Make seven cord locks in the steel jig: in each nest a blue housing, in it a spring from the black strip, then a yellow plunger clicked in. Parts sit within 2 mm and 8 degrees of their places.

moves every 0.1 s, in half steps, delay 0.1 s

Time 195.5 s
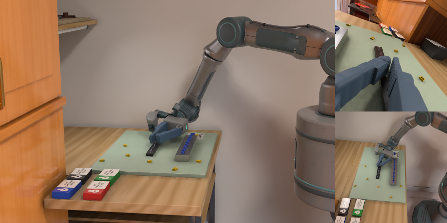C513 R481627715452522415413490547004e555536733

R535476502500502500500
R555476506499504498500
R571478508499506498500
R582484511499506498500
R584490510497506499500
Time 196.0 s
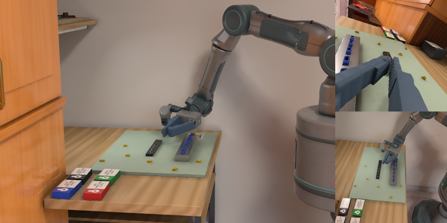C513 R496622717448522418415491552004e563524738

R573496508497504499500
R558500507499504498500
R539504503
R525504499
R510502498
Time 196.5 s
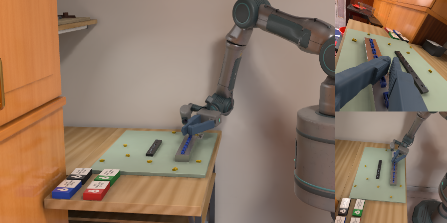C513 R510622719445522419417492555004e570521743

hold
R501498497500500500500
hold
R501498497
R501502497503500501500
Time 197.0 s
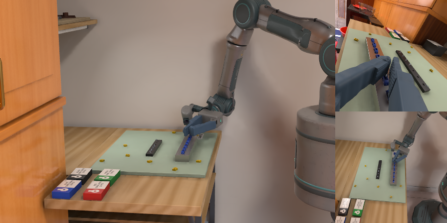C513 R510622720445522419417492555004e570521743

R501504496503500503500
R501504496
R501502497
hold
R501500497
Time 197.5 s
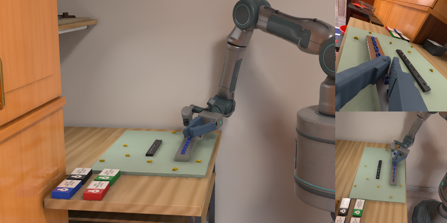C513 R510624719445522420417491555004e570522743

hold
hold
hold
R499500498
hold
R501500497
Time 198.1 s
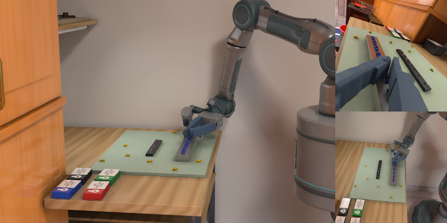C513 R510624719445522420417491555004e570522743

hold
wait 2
R499500498502500499503
hold
R501498497
R501494497
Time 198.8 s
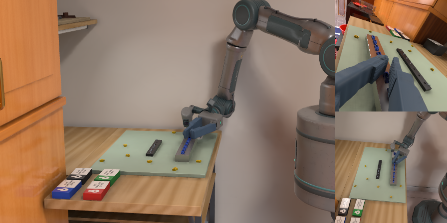C513 R510625719445523420417491555008e570522743

R501490497
R499486498
R497482497
R484478491500498500500
R465478485
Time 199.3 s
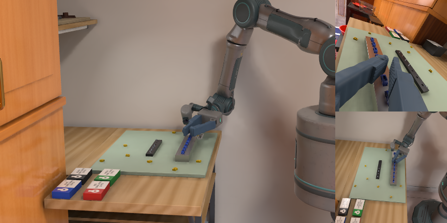C513 R509622719445523420417491554008e570520742

R441486477501496502500
R424496472501494502500
R414508467500492500500
R414516467500492500500
R426522471
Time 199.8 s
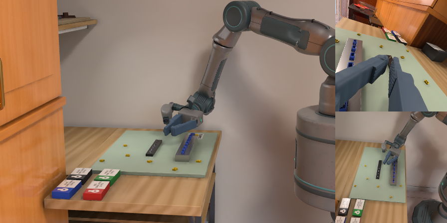C513 R489622712451523416413490548008e558526733

R444524480501498502500
R468520488
R483516493500500500500
hold
R499502498
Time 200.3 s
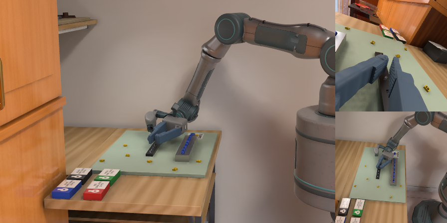C513 R480627709452522415412490547008e553533731

R501498497
hold
hold
R502504499
R502508499
R501508497
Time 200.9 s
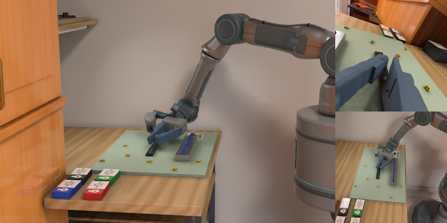C513 R480628709452523415412490547008e553535731

R501504497
R503502497
hold
hold
R501498497500500500503
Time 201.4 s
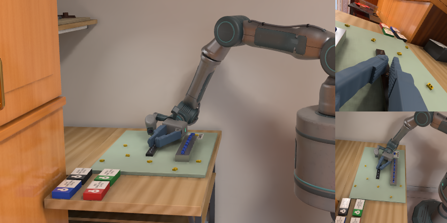C513 R480629709452522415412490547008e553535731

R501498497500500500503
R501498497500500500503
R501500497500500500497
hold
R502500499
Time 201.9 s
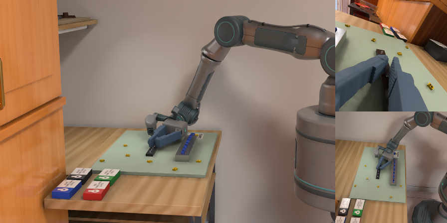C513 R480629709452522415412490547005e553536731

hold
hold
hold
R502498499
R500496500
R500498500
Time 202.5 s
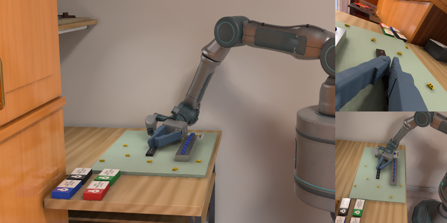C513 R480629709452522415412490547004e553536731

hold
R501500497
hold
hold
hold
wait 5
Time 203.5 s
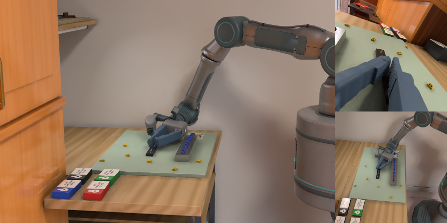C513 R480629709452522415412490547004e553536731

hold
hold
hold
hold
hold
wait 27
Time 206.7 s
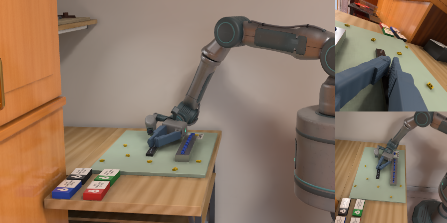C513 R480629709452522415412490547004e553536731

hold
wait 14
R501498497
R501496497
R501492497
R501488497
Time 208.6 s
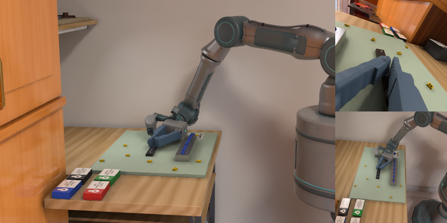C513 R480629709452522415412491547004e553535731

R501484497
R504482499
R516474498
R532468499500502500500
R554466502500504500500
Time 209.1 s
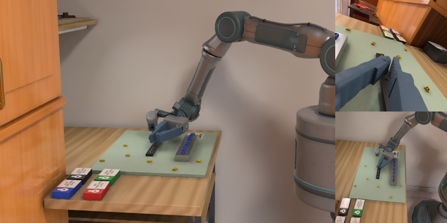C513 R483624709451522416413490548004e555529731

R571470502500506500500
R584478504500506500500
R589488504497506499500
R578502504497504499500
R560512502500504500500
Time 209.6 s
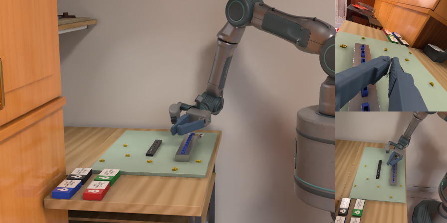C513 R502619710446522419416491553004e563519735

R538516499
R521512499
R509506497
hold
R501498497
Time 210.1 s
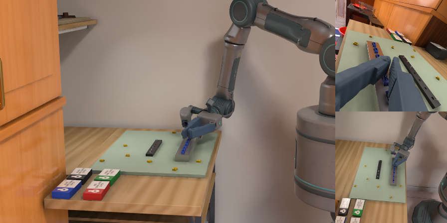C513 R509623711445522419417491554004e567519739

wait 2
R501500497503500501500
R501502497505500502500
R501504497
R501504497
hold
